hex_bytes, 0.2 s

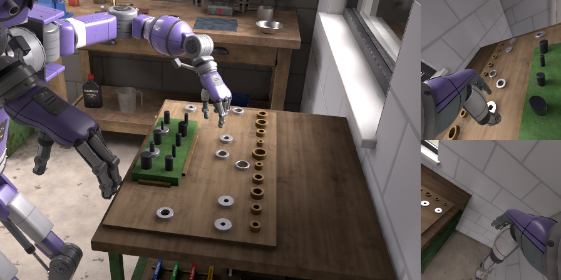R -178 365 498, 0 100 0, 97 0 -22, 96, tips 15 -12 123, 21 106 124, 4 106 125, -13 107 122. L 36 602 1126, -1 100 0, -63 0 77, 33, tips 15 -14 124, 15 -80 125, 7 -44 74, -10 -40 66. Base. Camera 690, 2 51 86, 100 -4 0

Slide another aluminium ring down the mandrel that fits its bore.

8008008008008008000008008008008008008008008008008008008006D97288D88017FD84CA7E800800800800800800800800800800800800800800800
